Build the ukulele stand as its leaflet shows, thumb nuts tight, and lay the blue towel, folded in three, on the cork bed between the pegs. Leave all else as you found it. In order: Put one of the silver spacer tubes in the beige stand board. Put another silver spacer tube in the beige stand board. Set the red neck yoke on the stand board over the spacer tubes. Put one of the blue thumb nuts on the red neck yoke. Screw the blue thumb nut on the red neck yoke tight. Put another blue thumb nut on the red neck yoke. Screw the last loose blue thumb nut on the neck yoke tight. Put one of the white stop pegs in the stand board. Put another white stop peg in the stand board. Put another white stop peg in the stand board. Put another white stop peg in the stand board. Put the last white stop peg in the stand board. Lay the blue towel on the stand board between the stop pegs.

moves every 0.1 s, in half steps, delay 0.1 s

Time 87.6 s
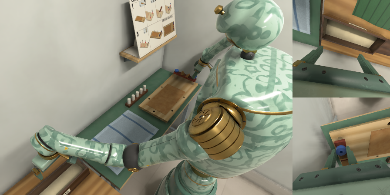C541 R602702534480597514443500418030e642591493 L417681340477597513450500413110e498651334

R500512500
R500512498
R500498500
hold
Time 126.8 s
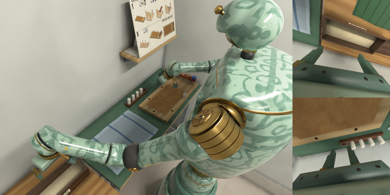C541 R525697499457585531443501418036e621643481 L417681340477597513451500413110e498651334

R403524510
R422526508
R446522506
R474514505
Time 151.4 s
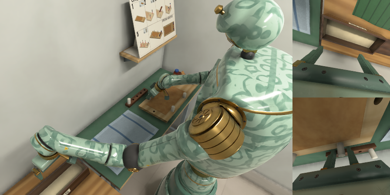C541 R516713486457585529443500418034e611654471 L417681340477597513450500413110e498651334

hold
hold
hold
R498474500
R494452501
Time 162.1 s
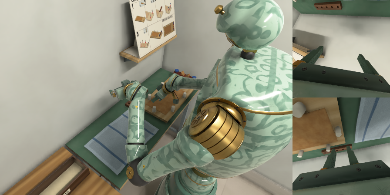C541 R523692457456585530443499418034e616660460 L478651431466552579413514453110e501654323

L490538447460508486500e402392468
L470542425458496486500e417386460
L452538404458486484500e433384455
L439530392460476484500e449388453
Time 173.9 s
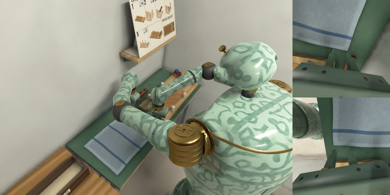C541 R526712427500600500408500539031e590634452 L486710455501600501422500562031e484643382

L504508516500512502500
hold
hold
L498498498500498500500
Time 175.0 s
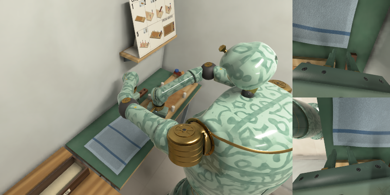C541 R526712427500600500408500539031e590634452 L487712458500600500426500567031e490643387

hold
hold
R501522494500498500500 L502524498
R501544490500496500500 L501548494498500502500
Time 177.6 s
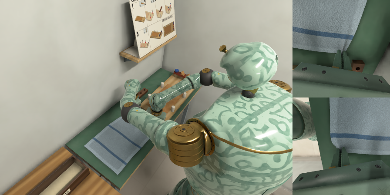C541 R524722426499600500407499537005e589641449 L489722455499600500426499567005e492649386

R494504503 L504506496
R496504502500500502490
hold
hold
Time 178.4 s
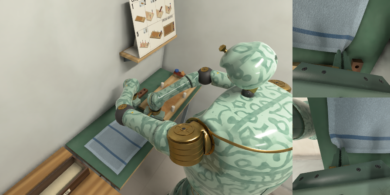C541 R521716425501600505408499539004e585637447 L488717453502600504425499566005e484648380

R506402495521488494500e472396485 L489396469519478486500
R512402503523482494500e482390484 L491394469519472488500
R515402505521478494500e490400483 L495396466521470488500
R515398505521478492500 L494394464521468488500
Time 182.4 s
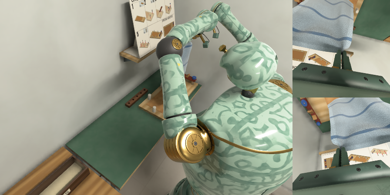C541 R567613503452581535441500419004e651611469 L541613468452581534442500418005e524577393

hold
hold
hold
hold
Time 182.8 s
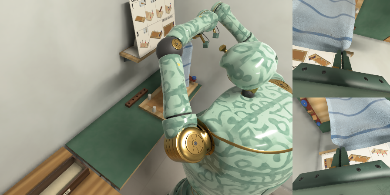C541 R567613503452581535441500419004e651611469 L541613468452581534442500418005e524577393

hold
hold
hold
hold
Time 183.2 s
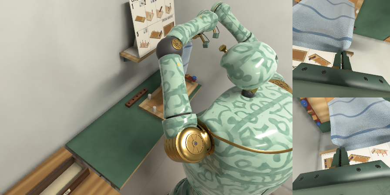C541 R567613503452581535441500419004e651611469 L541613468452581534442500418005e524577393

R500512498 L502512498
R500526498 L502524498
R500532500 L500530500
R500530500500498500500 L500530500
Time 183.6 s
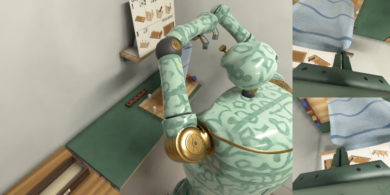C541 R567616503452581535441500419004e651612469 L541616468452581534442500418005e523578393

R500530498 L500532498
R500530498 L502532498
R500530498 L500530498
R500532500 L498530500
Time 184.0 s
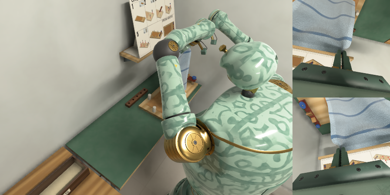C541 R567623503452581534442500419004e653616469 L541623468452581534442500418005e521581395

R487536509500500498500 L487536507498500498500
R472540519498500496500 L474542517497500494500
R460546526495500494500 L460548526495500492500
R457552529495500492500 L455552531495500492500
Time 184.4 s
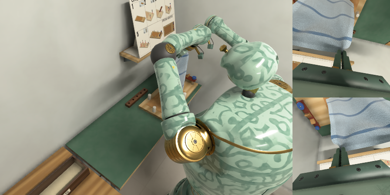C541 R565629505453581534442500419004e651620469 L540630470453582533442500418005e519585396

R457552531497500492500 L457552531495500492500
R459554530497500494500 L459554528495500492500
R464560526495500494500 L464560524495500492500
R472566519495500492500 L472566519495500492500
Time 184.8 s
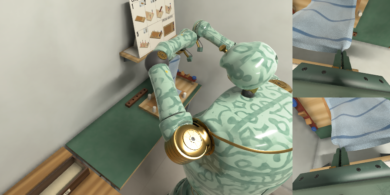C541 R556641511458585531442500419004e640624470 L530641476458586529442500418005e515595399

R481570512495500492500 L483570512495500492500
R494572505495500492500 L494570503497500492500
R511570491495500494500 L511568491497500494500
R528562479498500496500 L528562479498500496500
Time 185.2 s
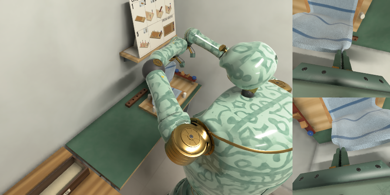C541 R550658515463589527442500419004e633629470 L525658480464590526442500418005e513605401

R541556470 L543556469
R547550467498500498500 L547550465
R548550463 L548548463498500498500
R549548465498498498500 L549548465
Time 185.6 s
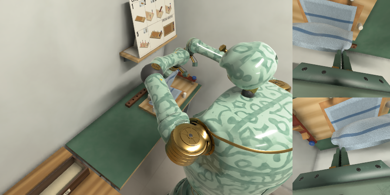C541 R558670510465590526441500419004e643636468 L532671474465590525442500418005e512610402

R549548465498498498500 L549548465
R549550465 L549548465500500498500
R547550465500500498500 L549548465
R543550467498500496500 L545548467498500498500
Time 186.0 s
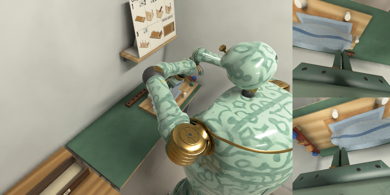C541 R568681503465590525442500419004e655641465 L543681467466591524442500418005e514613403

R522554484 L522554484498500496500
R494558505 L494558505
R470556519500500498500 L468556521498500498500
R455550531500500498500 L455550529498500498500
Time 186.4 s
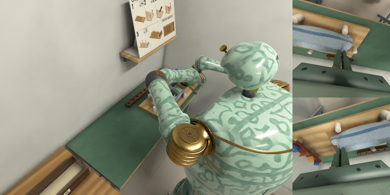C541 R573693499467591524442500419004e660645463 L548693464467592523442500418005e516620404

R451544535500500498500 L451546533
R449544535500500498500 L451546535500500498500
R449544535 L451546535
R451544535 L453544533500502498500
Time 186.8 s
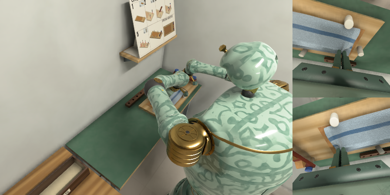C541 R563704506469592523442500419004e646651463 L538704471468592521443499418005e516629403

R457538533500500500500 L457538531
R462532526500500498500 L464532526500500498500
R477516514 L479518514
R492504505
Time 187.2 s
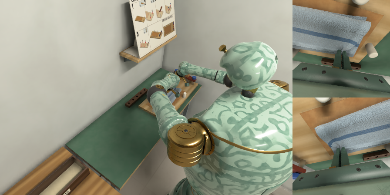C541 R554713513469593522442500419004e631653462 L528713477470593521442499418005e521638402

hold
hold
R503502506500500500512 L496500496502500500511
R507502509500500500526 L493500491502500500526
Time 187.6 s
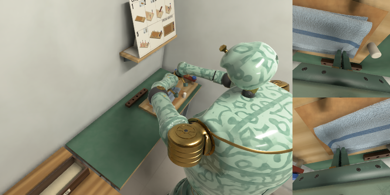C541 R553713514470593522441500419004e630653462 L527714478470593521442500418005e521638402

R509500513 L491500487
R509498511 L491498487
R507498509 L493498491
R504494504 L497496494
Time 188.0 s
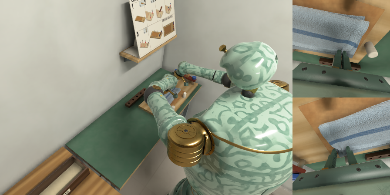C541 R554713516470593522442500419030e630653462 L526713476470593522442501419005e516637401

R500472500 L500474498
R502446500 L502448498
R510424497 L505426491e474446503
R519416494 L508416483
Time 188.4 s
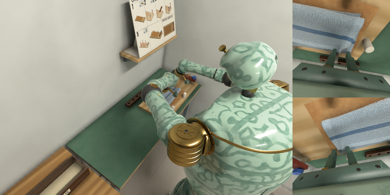C541 R555708517470593522441500419030e631651463 L526708475470593522442501418031e513634401

R533418493 L515416470498500502500
R543422492 L522422460
R551428489 L525428451
R553432490 L525432451
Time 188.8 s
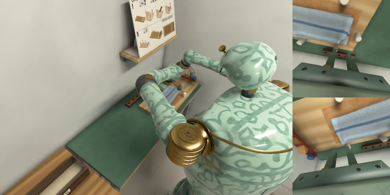C541 R560692516470593523441501419030e641645466 L528693471470593522442500419031e506620400

R545446491 L520446460
R531462493 L515462470
R516480496 L508480483
R506492499
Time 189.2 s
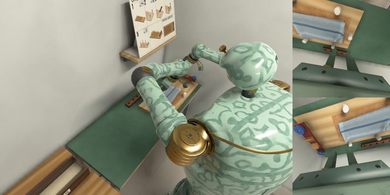C541 R571679514470592523441501419030e650640467 L533679461469593522442500419031e502611398

hold
hold
hold
hold
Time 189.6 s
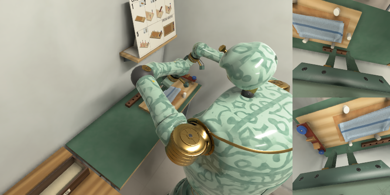C541 R571678514470593522441500419030e651639467 L533679461470593521442500418031e502610398

hold
hold
hold
hold
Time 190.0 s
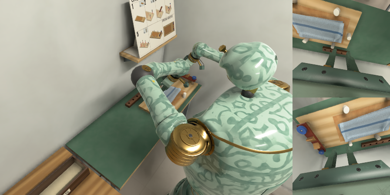C541 R571678514470593522441500419030e651639467 L533679461469593521442500418031e502610398

hold
hold
hold
hold
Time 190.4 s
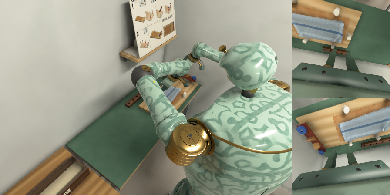C541 R571678514470593522441500419030e651639467 L533679461469593521442500418031e502610398

done
